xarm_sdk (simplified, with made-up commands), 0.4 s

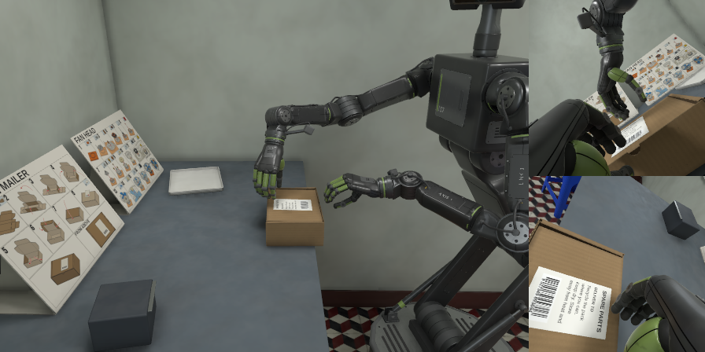R 615 -18 110, -7 -12 -99, 45 88 -14, 51, tips 15 14 124, 21 80 125, 4 80 125, -12 80 122, -27 82 109. L 451 42 89, 68 -18 -71, -69 16 -70, 22, tips 15 -28 124, 21 -65 125, 4 -65 125, -12 -66 122, -27 -68 109. Base. Camera 757 1133 605, -9 -93 -36, -99 10 -2
right.set_servo_cartesian([615.5, -17.8, 110.0, -172.0, -0.4, 152.7])
right.set_gripper_position(448)
right.move_thumb(14.7, 14.0, 124.1)
right.move_index(21.3, 79.7, 125.2)
right.move_middle(3.9, 79.6, 125.4)
right.move_ring(-12.3, 80.2, 122.0)
right.move_little(-27.3, 82.0, 109.0)
left.set_servo_cartesian([450.7, 41.7, 89.2, -135.5, -0.9, -104.0])
left.set_gripper_position(194)
left.move_thumb(15.4, -28.5, 123.9)
left.move_index(20.8, -65.3, 125.3)
left.move_middle(3.6, -65.4, 125.1)
left.move_ring(-12.4, -65.9, 121.8)
left.move_little(-27.3, -67.7, 109.1)
base.move(0.0, 0.0, 0.0)

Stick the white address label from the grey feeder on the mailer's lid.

right.set_servo_cartesian([626.6, -19.1, 110.6, -172.1, -0.2, 152.7])
right.set_gripper_position(451)
right.move_thumb(15.2, 15.0, 124.7)
right.move_index(21.4, 79.4, 125.2)
right.move_middle(4.4, 80.0, 124.8)
right.move_ring(-12.4, 80.0, 122.0)
right.move_little(-27.3, 82.8, 108.8)
left.set_servo_cartesian([463.2, 41.2, 46.9, -139.3, -1.2, -106.4])
left.set_gripper_position(193)
left.move_little(-27.7, -67.5, 109.2)
base.move(-0.1, 0.0, 0.0)
